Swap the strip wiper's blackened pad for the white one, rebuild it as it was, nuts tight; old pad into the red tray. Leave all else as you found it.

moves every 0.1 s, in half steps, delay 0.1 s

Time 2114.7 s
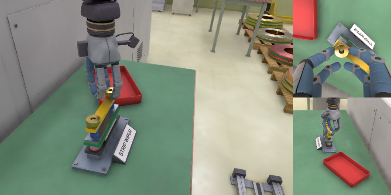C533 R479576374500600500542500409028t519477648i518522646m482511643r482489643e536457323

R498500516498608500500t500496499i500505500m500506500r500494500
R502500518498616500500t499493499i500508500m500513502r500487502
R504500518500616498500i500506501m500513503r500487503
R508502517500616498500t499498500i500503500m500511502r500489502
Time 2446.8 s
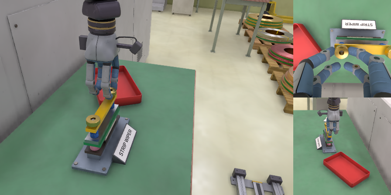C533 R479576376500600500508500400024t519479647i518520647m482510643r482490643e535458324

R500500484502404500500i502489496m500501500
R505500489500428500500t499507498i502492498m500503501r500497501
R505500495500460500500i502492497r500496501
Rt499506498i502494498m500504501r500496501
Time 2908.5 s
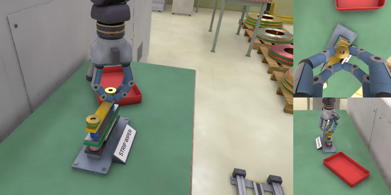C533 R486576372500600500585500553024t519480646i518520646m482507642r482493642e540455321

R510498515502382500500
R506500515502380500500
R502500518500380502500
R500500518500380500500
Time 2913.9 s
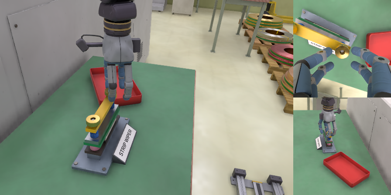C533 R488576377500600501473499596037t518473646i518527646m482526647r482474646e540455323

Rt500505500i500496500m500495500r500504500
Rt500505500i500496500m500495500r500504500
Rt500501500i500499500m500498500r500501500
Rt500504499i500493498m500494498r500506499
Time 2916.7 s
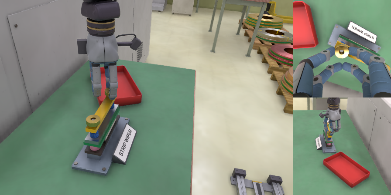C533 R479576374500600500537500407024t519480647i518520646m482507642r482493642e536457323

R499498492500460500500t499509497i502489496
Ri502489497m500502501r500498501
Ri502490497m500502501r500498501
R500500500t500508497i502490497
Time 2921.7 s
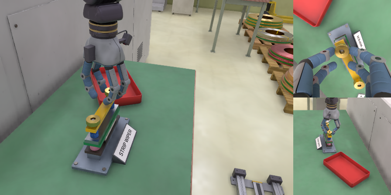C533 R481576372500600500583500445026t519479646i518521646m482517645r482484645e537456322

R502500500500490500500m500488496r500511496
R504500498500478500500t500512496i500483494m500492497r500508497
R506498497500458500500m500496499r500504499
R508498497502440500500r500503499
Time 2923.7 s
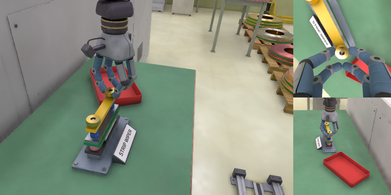C533 R485576380500600500408500540024t519480647i518520647m482509643r482492643e538457325

R482500504502382502500t500505498i501491497m500504501r500496501
R482500498500382500500t500506498i501490497m500502501r500498501
R482500498502382500500t499507498i501490497r500499500
R483500492502380500500t499509497i501487496m500497499r500503499
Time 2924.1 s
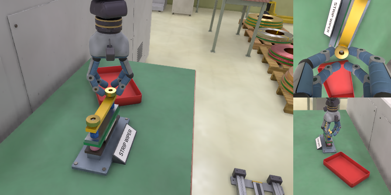C533 R482576380500600500408500460025t519479647i518520646m482511644r482489644e536458326

R485498490500380502500i501488496
R488500485500382500500t499508497i501490497m500499499r500501500
R492500485502382500500t499506498i501492498m500502501r500498501
R492498485502380502500t499507498i501491497m500502501r500498501
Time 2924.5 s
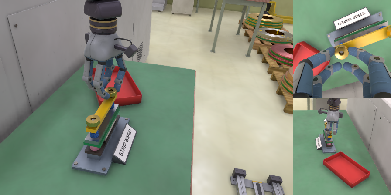C533 R480576378500600500458500409024t519479647i518519646m482509643r482491643e535458325

R498500482500380502500i501493498m500503501r500497501
R500500482500386500500i501490497m500501500r500499500
R502500486500404500500t500506498i501492497m500501500r500499500
R505500489500428500500t500505499i501493498m500502501r500498501
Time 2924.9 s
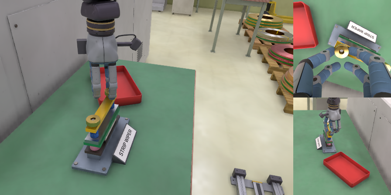C533 R479576374500600500536500407025t519479647i518520647m482511644r482489644e535457323

R505500495500460500500t500507498i501491497m500500501r500500501
R502500498i501490497m500499500r500501500
Ri501491497
Rt499508498i501490497m500498499r500502499
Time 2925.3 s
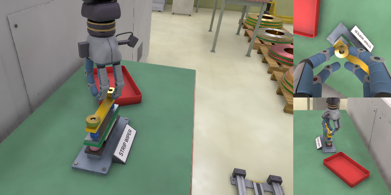C533 R480576373500600500558500418025t519479647i518520646m482511644r482489644e536457322

Rt499506498i501492497
R500500500500506500500t500502499i500497499m500501500r500499500
R498500502500514500500t500499500i500501500
R498500504500528500500m500502501r500498501
R497500506500544500500t500499500i500501500m500502501r500498501
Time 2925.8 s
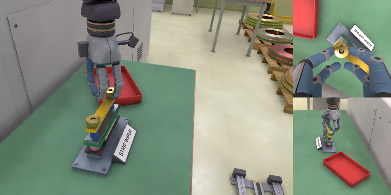C533 R479576374500600500549500413027t519478647i518521647m482512644r482489644e536457323

R497500510500570500500t500499500i500501500m500502500r500498500
R497500512500590500500t500497500i500503500m500504500r500496500
R500500516498602500500t500494500i500507500m500510501r500490501
R502500516498606500500m500513502r500487502
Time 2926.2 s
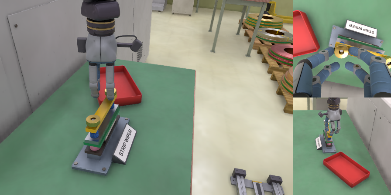C533 R479576376500600500494500400034t519474647i518524647m482516645r482484645e535458324

R504500516500606500500t500497500i500504500m500511502r500489502
R508500513500606500500m500507501r500492501
R510500513498606500500m500504500
R513500511498606500500
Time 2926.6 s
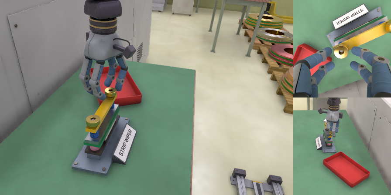C533 R480576379500600500428500431041t519471647i518528647m482527647r482473646e536458325

R513500509500606498500
R515500506500606498500
R514502502498606500500
R516500500498606500500
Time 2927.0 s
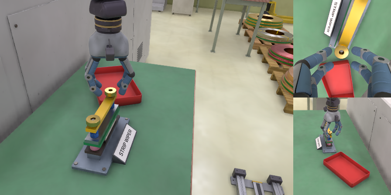C533 R483576380500600500400500498041t519471647i518528647m482528646r482472646e537458326

R516500496500606500500
R515500494500606500500
R515500490500606500500
R511500491498606500500
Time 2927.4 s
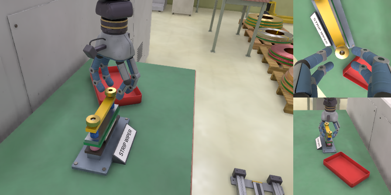C533 R486576379500600500425500566041t519471647i518528647m482528646r482472646e539456325

R509500487498604500500
R506502485498598500500
R503500490500564500500
R502500496500528500500
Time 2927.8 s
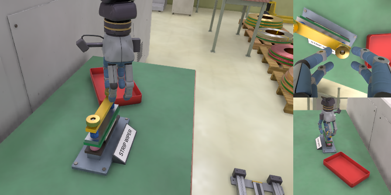C533 R488576377499600500479500598041t519471647i518528647m482528646r482472646e540455323

hold
hold
Rt500503499i500498500m500499500r500501500
Rt500506499i500495500m500495500r500505500
Rm500492500r500508500
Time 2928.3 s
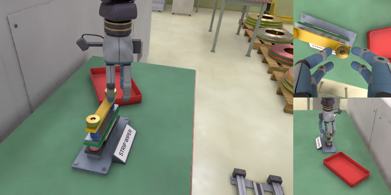C533 R488576376499600500481500598037t519474646i518526647m482527646r482473646e540455323

Rt500505500i500495500m500496500r500505500
Rt500504500i500495500m500496500r500505500
Rt500504500i500495500m500496500r500504500
Rt500501500i500497499m500498500r500502500
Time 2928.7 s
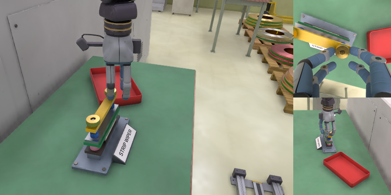C533 R488576377499600500481500598027t519479646i518522647m482521646r482480646e540455323

R500500500t500504499i500491497m500493498r500507498
Rt500508496i500485494m500488495r500512495
Rt500510496i500483494m500486495r500514494
R500500500500498500500t500512496i500482494m500488496r500512496
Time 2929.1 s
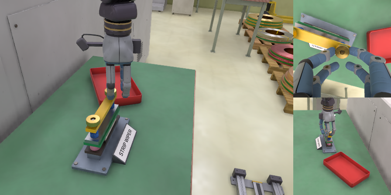C533 R488576377499600500481500598024t519480646i518521646m482510643r482490643e540455323

R500498502500490500500t500511497m500494498r500506498
R498498504500478500500
R497498506500458500500
R495500509502438500500
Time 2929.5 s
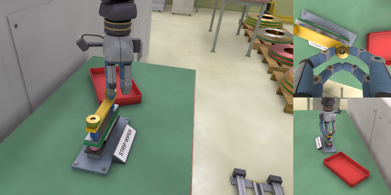C533 R488576377500600500471500596024t519480646i518521646m482507642r482494642e540456323

R493500511502418500500t499510497i500484495m500499500r500501500
R493500511500402500500t499509497i500487496m500500501r500500501
R491500511500392500500i500488496m500501501r500499501
R487500508502390500500t499508497i500488496m500501500r500498500
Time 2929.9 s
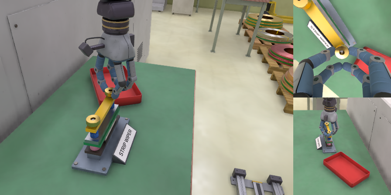C533 R486576379500600500417500556024t519481646i518520647m482508643r482493643e539457325

R485500508502390500500t499506498i500490497m500503501r500497501
R482500504502392500500t499505498i501491497m500504501r500496501
R484500500500392500500t499506498m500503501r500497501
R484498500500390502500t499508498i501490497m500499500r500501500
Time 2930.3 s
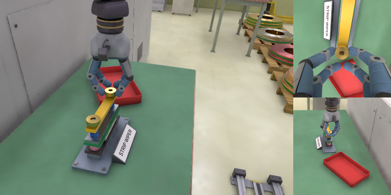C533 R483576380500600500401500484025t519479647i518520646m482511644r482490643e537458326

R485500494500390500500t499510497i501488496m500497499r500503499
R485500490502392502500t500511496i501485495m500495498r500506498
R487500489502392502500i501485495m500495498
R490498487502392500500t500510496i501487496m500498499r500502499
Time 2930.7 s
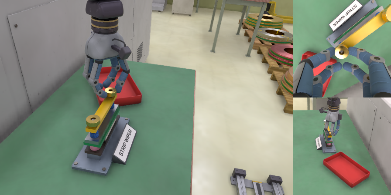C533 R480576378500600500440500420024t519480647i518520646m482508642r482493642e536458325

R490498485502390500500t499509497i501489497m500501500r500499500
R492500485500390500500t498508497i501490497m500502501r500498501
R500500482500392500500t499507497i501492497m500503501r500497501
R500500484500396502500t499509497i501490496m500501500r500499500
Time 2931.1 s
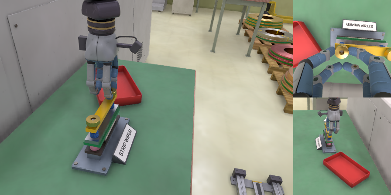C533 R479576375500600500511500401024t519480646i518520647m482509643r482492643e535458324

R504500485500410500500i501489497
R503500490500430500500t499512496i501486495m500496498r500504498
R501500492500460500500t499513496i501485495m500495498r500505498
Rt499514495i501483494m500494498r500506498
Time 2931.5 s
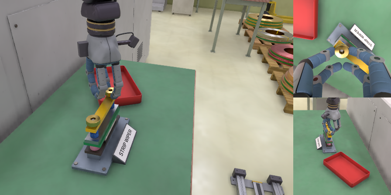C533 R479576373500600500556500417024t519480646i518520646m482508642r482493642e536457323

Ri501484495m500496499r500504499
Rt499513496i501485495m500497499r500503499
R500500500t500509497i501489497m500498500r500502500
R500500500500506500500t500503499i500496499m500499500r500501500
R500500502500514500500t500499500i500501500m500500499r500500499
R498500504500528500500m500501500r500499500
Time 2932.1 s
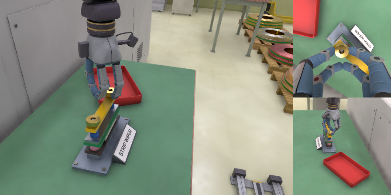C533 R480576373500600500556500417025t519479647i518520647m482507643r482494643e536457322

R497500506500546500500i500501500
R497500510500574500500t500499500i500501500m500501500r500499500
R498500514500598500500t500497500i500503500m500503500r500497500
R500500518498612500500t500493500i500506500m500511502r500489502
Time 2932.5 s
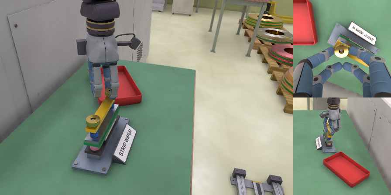C533 R479576375500600500519500402029t519477647i518522647m482508643r482492642e535458323

R502500518498616500500i500506500m500516503r500484503
R506500517498616500500t500496500m500515503r500484503
R510502515500616500500t500500499m500511502r500489502
R512500513500616500500t500501500r500493502
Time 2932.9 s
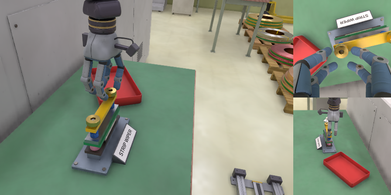C533 R480576378500600500443500418041t519471647i518528647m482523645r482477645e536458325

R513500509498616498500m500503501
R517500506498614500500
R519502504500614500500r500499500
R518500500500616500500
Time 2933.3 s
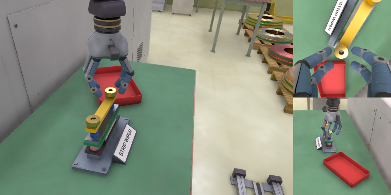C533 R483576380500600500401500485040t519472647i518528647m482528646r482473647e537458326

R516500496498616500500
R515500494498616500500
R515500490498616500500
R511500489500616498500
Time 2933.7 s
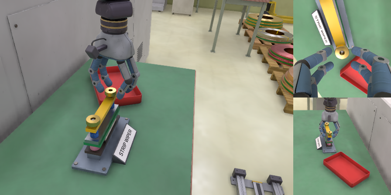C533 R486576379500600500421500561040t519472647i518528647m482528647r482472647e539456325

R508500485500614498500
R506502483498614500500
R504500481498616500500
R500500482498616500500
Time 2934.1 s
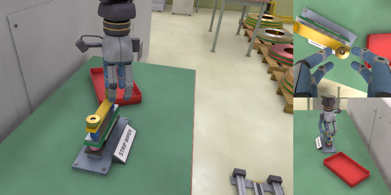C533 R488576376500600500490500599040t519472647i518528647m482528647r482472647e540455323

R496500482500616500500
R492498485500616500500
R488500487498616500500
R485500490498616500500
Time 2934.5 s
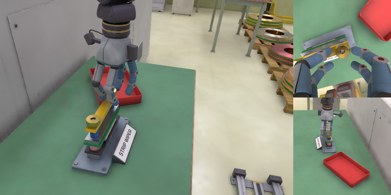C533 R487576373500600500565500576040t519472647i518528647m482528647r482472647e540455321

R485500492498616498500
R483500494500614498500
R484500498500614500500
R482500502500616500500
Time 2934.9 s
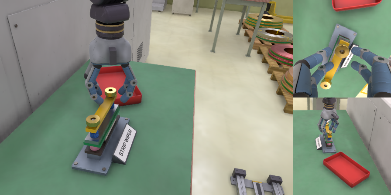C533 R484576371500600500600500506040t519472647i518528647m482528647r482472647e538455321

R484500504498610500500
R488502503498570500500
R496500500500528500500
hold
